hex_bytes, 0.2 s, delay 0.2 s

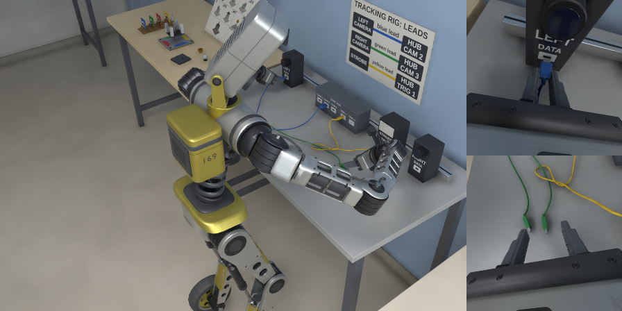R 361 1165 1349, -45 67 59, 79 0 61, 54. L 140 1180 1959, 69 59 42, 52 0 -86, 17. Base. Camera 1226, -4 64 77, 100 6 0

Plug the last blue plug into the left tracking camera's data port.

800800800800800800829823805833800800800ECF800800800
